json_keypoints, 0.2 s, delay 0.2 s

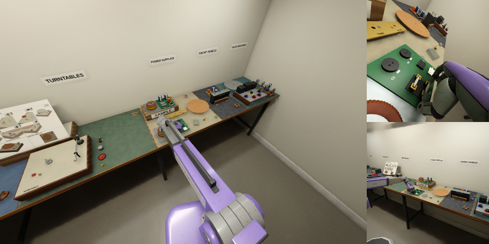R 714 90 27, 1 -5 -100, 30 -95 6, 10, tips 17 26 104, 17 69 106, 7 33 75, -8 29 69, -17 30 61. Base. Camera 36 158 836, 69 -12 -72, -17 -99 0
{"arm": {"points": [711.9, 96.3, 146.6, 709.2, 103.8, 26.0, 718.2, 75.7, 27.7], "thumb": [17.5, 26.3, 103.8], "index": [17.3, 68.9, 105.6], "middle": [6.8, 33.0, 75.3], "ring": [-8.2, 29.4, 68.5], "little": [-17.2, 30.5, 61.2]}, "base": [0.0, 0.0, 0.000]}

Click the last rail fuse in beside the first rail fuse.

{"arm": {"points": [712.2, 96.4, 146.4, 709.8, 103.1, 25.8, 718.2, 76.6, 27.4], "thumb": [17.1, 26.4, 103.3], "index": [17.8, 68.5, 105.1], "middle": [6.8, 33.0, 75.1], "ring": [-8.7, 29.5, 66.8], "little": [-16.2, 30.5, 61.5]}, "base": [-0.1, -0.2, 0.000]}
